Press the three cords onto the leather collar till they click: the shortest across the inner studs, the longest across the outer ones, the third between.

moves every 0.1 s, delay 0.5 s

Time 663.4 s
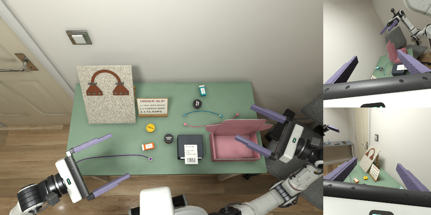C567 R577692318416515552554509584128e631753261 L472683287587514548539540417128e377736233

hold
B501500497
B502500488
B504500475
R501500500 B507500463
L501500501 B509500452
R501500500 B510499443
L501500500 B511499436
B513499430
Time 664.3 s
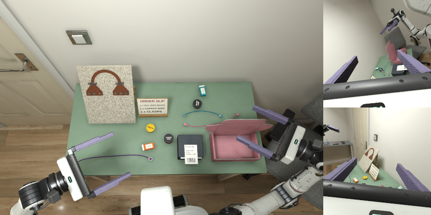C567 R581692316418515555557509582128e632753257 L475683289589514544536540416128e378736239

B513499427
R500501500 B513499425
B513499425
B513499428
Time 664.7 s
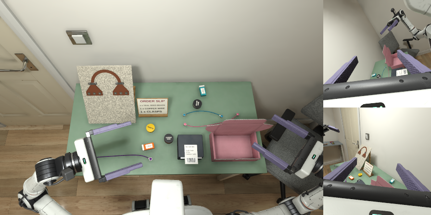C567 R598692307429515569570509571128e638753240 L489683298595514529521540411128e385736266

B512500433
B511500440
B510499448
B508499457
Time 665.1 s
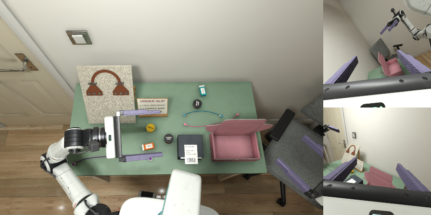C567 R618692289446515583584509553128e641754215 L510683306599514506500540408128e401736299

R500500501 B505500468
B503500481
R499499501 L498500500 B501500493
hold
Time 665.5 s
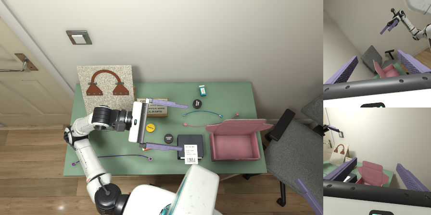C567 R631692272463515592593509536128e640754195 L528683309598514487483540410128e419736322

hold
R499500500
hold
hold
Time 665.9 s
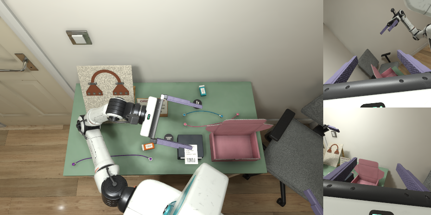C567 R634692266469515594595509530128e638753188 L534683310597514481477540411128e427736330

hold
R495508508499498500500 L503506503500500501500
R489517516497495499500 L506512507499500503500
R483525523496493498500 L509517510499500504500
R478530528495491498497 L511520512499500505497
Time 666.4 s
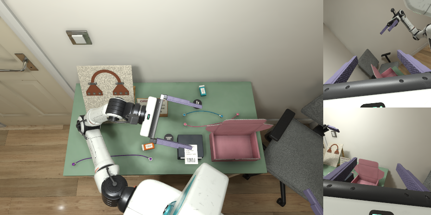C567 R634692266469515594595509530128e638753188 L534683309597514481477540411128e427736329

R473531530494489498500 L513522513498500506500
R469531530495488498485 L513523515498500506485
R466530528495489498500 L513524515499500505500
R464528527495490497472 L513524515499500505487
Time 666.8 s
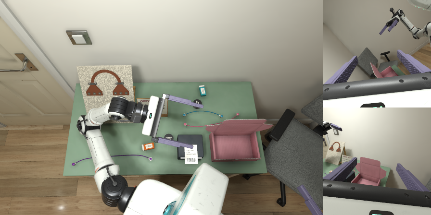C567 R629699273463519591593508536128e638755189 L536687312597517481476538411128e427737330

R463526526496491497500 L513524516499500505500
R461525526496492497487 L513525516499500505488
R459523525496493497500 L514525516499500505500
R458521523497494497488 L513524516499500505487
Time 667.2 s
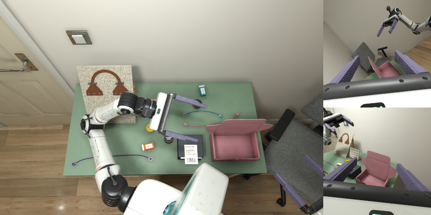C567 R616712286449528582586509550113e638755190 L542698318595525480472534410113e431739331

R458520522497495497500 L514525516499500505500
R457519522497496496487e507497533 L514525517499500505487
R456518522497498496500e503506542 L514526517498500505500
R456518522497499497487 L514526517499500505487
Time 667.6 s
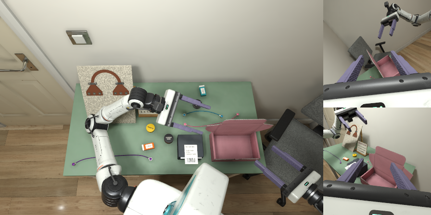C567 R598724297441536572579509561087e641749192 L548709326592532479469530410088e435742332

R456517522497500497500 L514526517499500505500
R456517522497501497488 L515527517499499505488
R456517522497503496500 L515529518499499505500
R456517523497505496500 L515529518499500505500
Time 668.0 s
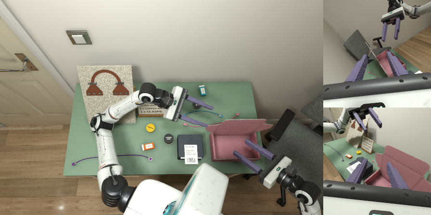C567 R579733307439543566576508565062e644747205 L554720333590538477466525409062e440744333

R458518524497506496500 L516530518499500505500
R460519525496508497500 L516531518498500506500
R462520527496511497500 L517533519498500506500
R465522530496514496500 L518534519499499506500
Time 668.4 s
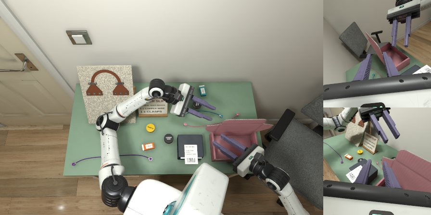C567 R559741316442549564577507564037e641751228 L561732341586544476465521409037e446746334

R471524531496516496500 L518535518499499507500
R478525532497517496500 L517534517499500507500
R487526531497518497500 L515532515499500506500
R494526530496519498500 L514530513499499506500
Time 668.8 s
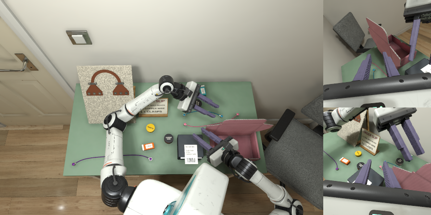C567 R541750327452556567584506554037e629753251 L568746349582551474462515409037e454748335

R501526529496519498500 L513528511499499506500
R506526528497518498500e477498514 L512526509499500505500
R510526526497517498500e486489513 L510524507499500505500
R512524523497515499500e491481513 L509522505499500505500
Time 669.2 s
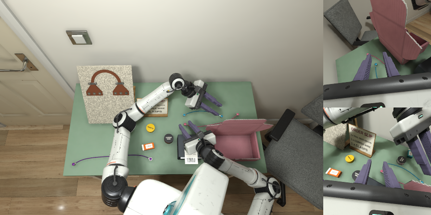C567 R531762340473563573595503532037e611755268 L575761356577558473461509409037e465747335

R510519518497512499500e494481511 L508520503499500505500
R508514512497508499500e496485508 L506516503500500504500
R504507506499504500500e498492504 L503509502
R502502502 L501502500500499501500
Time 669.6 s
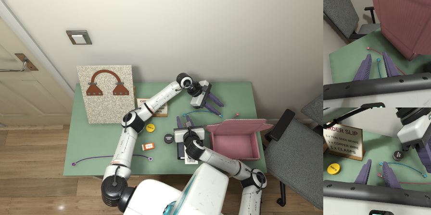C567 R532774352495568573600501506037e600753275 L580773360571564471460503408037e475746334

hold
L500500500500500500500
L500500501
hold
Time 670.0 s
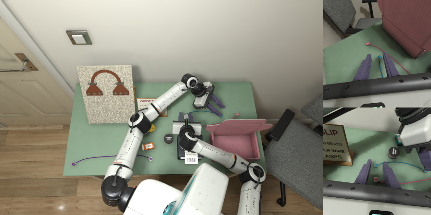C567 R536780358505570571600500492037e598747278 L583780362568567470459500409037e481745333

hold
R499506505500500500493 L505506494500500500493
R499512510 L510512490
R499513509 L509514491
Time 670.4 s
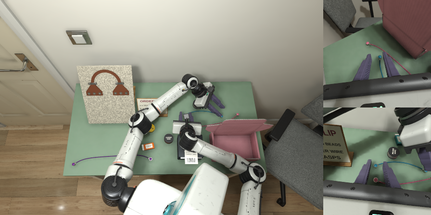C567 R536780358505570571600500492037e599747278 L583780362568568470460500408037e481745333

R499511505e500497501 L506512494
R499509503e501493502 L503509497
R501506501e502494501 L500506499
R501503500499500500500 L500504500
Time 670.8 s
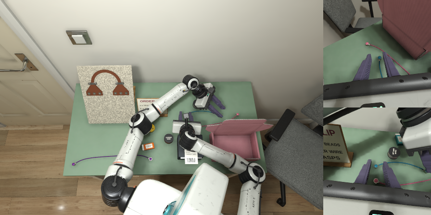C567 R535783360505570571600500492037e598748278 L585783359568568470460500408030e482747333

L500502500
R499500500
R499500500500500500470 L500500500500500500470
hold
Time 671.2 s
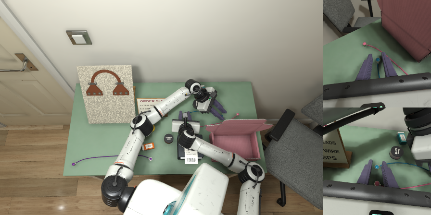C567 R535787362506570571600500492030e598746279 L587787358568567470460500408030e482749332

hold
hold
hold
hold
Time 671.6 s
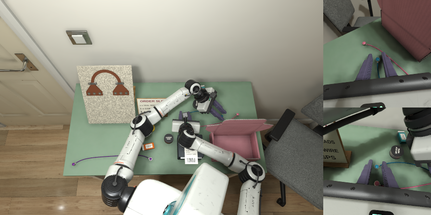C567 R535787362506571571600500492030e597746279 L587787358568568470460500408030e482749332

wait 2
R498492497500497498500 L496490502501499498500
R495483493500493495500 L493479504502499496500
R492473488499490493500 L489469507503499495500
R490466484499488492500 L487461509504498494500
R490462482499487491500 L486456510504498493500
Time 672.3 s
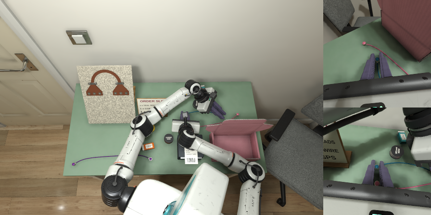C567 R535787362506571571600500492014e597746279 L587787358568568470460500408014e483749332

R491462481498487490500 L487454509504498492500
R494462482498487490500 L489454509504498492500
R495463483498486491500 L491456508504497492500
R499466485499486491500 L494460507505497492500
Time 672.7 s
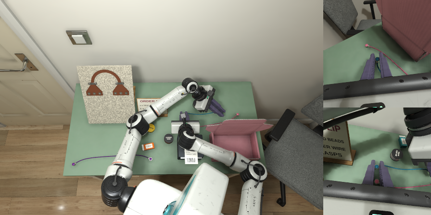C567 R533778358503570571600492504014e599739280 L583777360572564474462506408014e474747334

R502469487499486490500 L496463507505498492500
R505472489499486490500 L498466506504498493500e497498501
R508475491498486490500 L500469505504498493500e496499500
R511479494498486490500 L503474504505498492500e496500500
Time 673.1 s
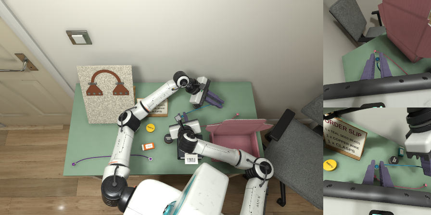C567 R529761350499572570594478525014e601727281 L578757364580557482467517407014e465744336

R513482497499486491500 L503478504505497492500
R515486499499487492500 L504484503504497493500
R515490500499489492500 L504488503503498494500
R513494501499492494500 L503492503503499495500
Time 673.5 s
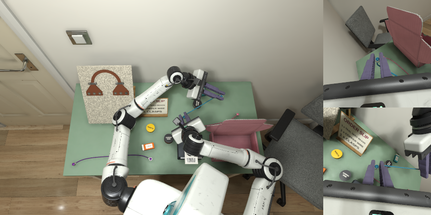C567 R531748344494573568582465545014e605717279 L576741367587549489473527408014e463742337

R509497502499494496500 L502496502502499497500
R505498502
hold
R500500500 L500500500
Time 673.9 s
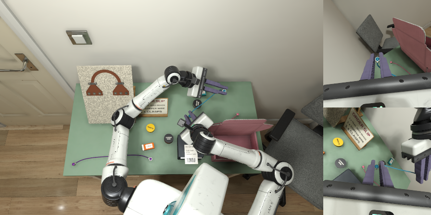C567 R537740343491575565566455561014e611713276 L578732368592540495480536409014e461743336

hold
B500500501
B499500506
R500500500500500499500 B497500515
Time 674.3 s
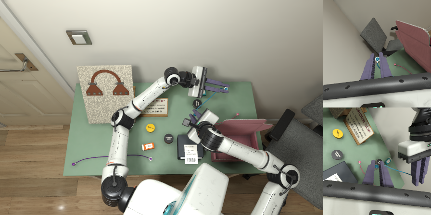C567 R540739343490576564559453566014e613712275 L579730369593536497482539409014e461744336

B495500525
R498500500 L498499500 B494500536
B493500546
B491499554
L499500500 B489499561
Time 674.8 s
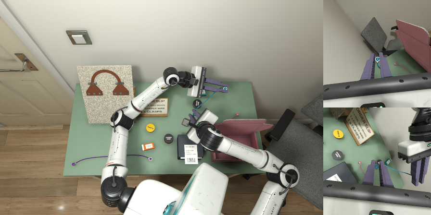C567 R537739344489577563557453567014e611712276 L575730370593536499484538409014e459744335

B488499567
R499500500 L499500500 B488499571
R499500500 B488499575
R500500500500499501500 L500500500 B487499577
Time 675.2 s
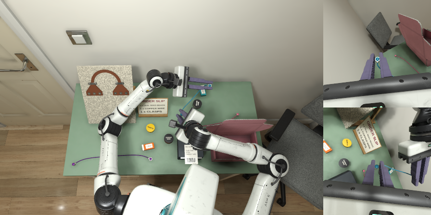C567 R519739343481577561547452574014e602712287 L553730375592536512497538408014e443744324

B487499578
R500499499 B487499576
B488499574
R500500500 B488500570
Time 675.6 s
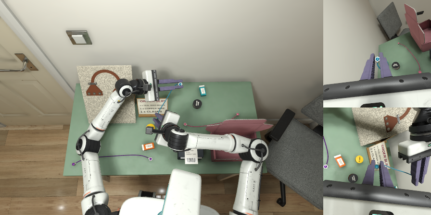C567 R492739337468577556530452583014e584712300 L518730375588536532517539409014e421744301

B489500564
B490499557
R501500500 B492499550
L502500501 B493500541
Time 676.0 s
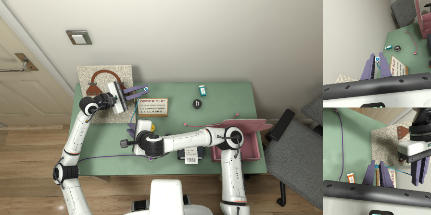C567 R464739324455576546509453588014e563712309 L480730367578536551538539416014e404744272

B495500531
R501500501 B497500521
B498500511
R501500501 L502501501
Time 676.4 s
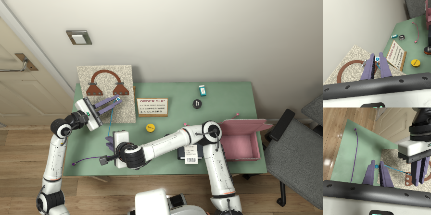C567 R445739309447576537493453588014e545712313 L453730355567536565552539424014e395744248

hold
R500500500500501500500
L499500500
hold
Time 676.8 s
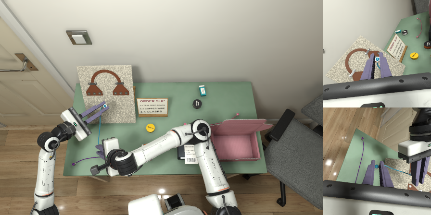C567 R439739303445576533487453587014e538712314 L444730349562536569558538428014e393744238

hold
R500500501
R502499505501497498500 L500499501502499500500
R505498511503494497500 L500498503504499499500
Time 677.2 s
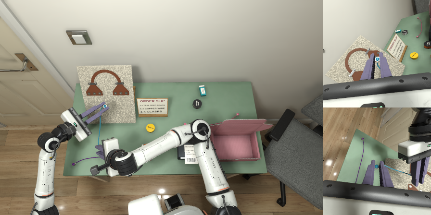C567 R439739303445576534488453587014e538712314 L444730349562536569558538428014e393744238

R508499517505491496500 L500499505506499499500
R509501523506488494500 L500501506507498499500
R509504528506487493500 L499504506508497499500
R509506532506487493500 L498508506508497499500
R509510535507486493500 L496512506509498499500
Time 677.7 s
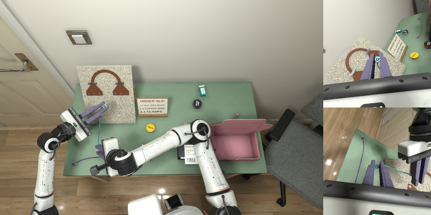C567 R439739304446577533484452586014e540712314 L444730349562535570558540429014e393745238

R509513538507486493500 L494516506509498499500
R507516540507487493500 L491520506508497498500
R506517540507487493500 L490523505508497498500
R506519541508486493500 L488525504509497499500
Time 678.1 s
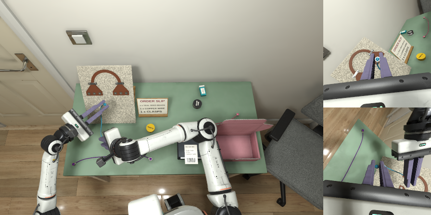C567 R443739315447579530465447577014e547713316 L444731352560526576561546436014e394751235

R505520541508486493500 L486527504509497499500
R503519537507488493500 L486526503508498499500
R501516530506489494500 L487523503507498499500
R501511522505492496500 L489517503505498500500
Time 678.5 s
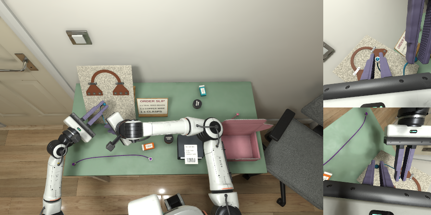C567 R446746332449582528444445562014e552716317 L441738354557515581564553445014e397761231

R502507514503495497500 L492512503504498500500
R501503507502497498500 L496507501
L499503500501500500500
hold
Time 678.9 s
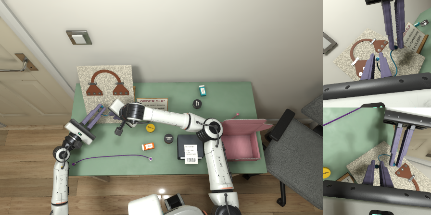C567 R448754349453584526428446543014e550719317 L435750356555503584567559454014e403771227

hold
L500499500
R499497503 L500497503
R499489513 L500489513
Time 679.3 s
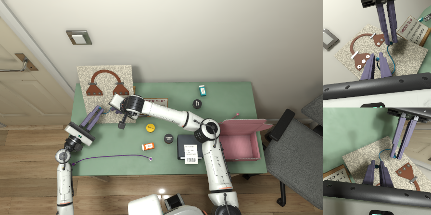C567 R449757355454585526423447536014e549719317 L432754357553499585568561459014e405773227

R499482521 L500483522500501500500
R499482525 L500482525
R499486523 L500487523
R499493518 L499493517
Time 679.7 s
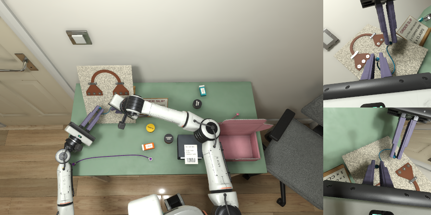C567 R448757355454585526423447536014e549719317 L432754357553498585568561459014e405773228

R500499512 L499499511
R500502507 L500502507
R500503505 L500503505
R500503504 L500503504
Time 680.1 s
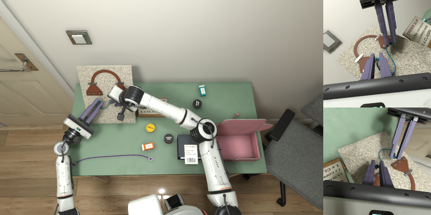C567 R448750364454585526423448536014e543714315 L432747366554498584567561458014e408766238

R500503504 L500504506
R500504506 L500507511
R499505507 L500510516
R499506507 L500511516
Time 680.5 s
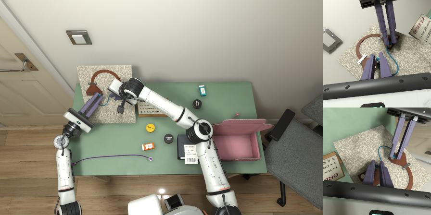C567 R448749369454585526423447536014e541714315 L432747371554498584567561458014e410763242

R500507509 L501510515
R500510514 L501509513
R500513518 L501508512
R500514518
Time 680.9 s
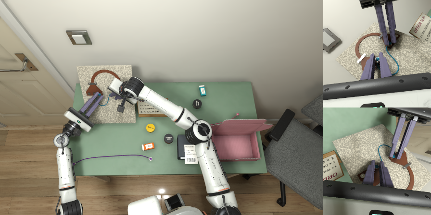C567 R448750370454585526423447535014e539714314 L431748371555497583567561457015e411762244

R499512516 L501508511
R499509513
R499508510
R499507510
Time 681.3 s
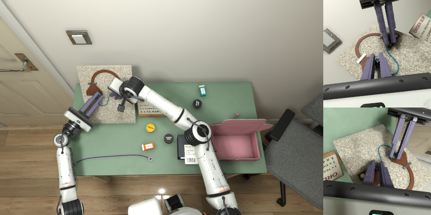C567 R448750370454585525422448535015e538714314 L431748372555497584567561458015e411762244

hold
hold
R499503504 L501503506
R499499499 L501499500
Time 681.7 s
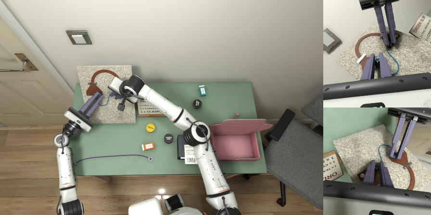C567 R448750370454585525422448535014e539714314 L431748372555497584567561458015e411762244

R500498498500501501500 L501498499
R500498498 L501498499
hold
hold
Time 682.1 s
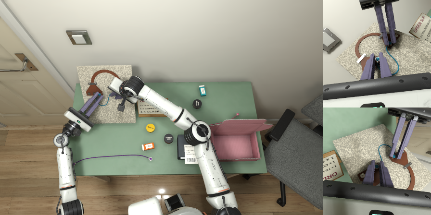C567 R448750370454585525422448535014e539714314 L431748372555497584567561458015e411763243

R500498498500500500511 L501498499500500500511
hold
hold
hold
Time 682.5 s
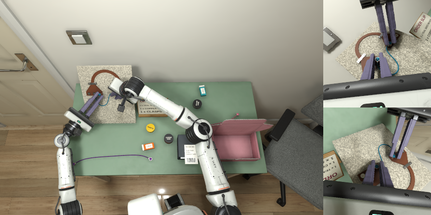C567 R448750370454585526423447536014e541714315 L431748372554499584567561458014e410763242

hold
hold
R500500498 L499500498
R500497494 L500497494
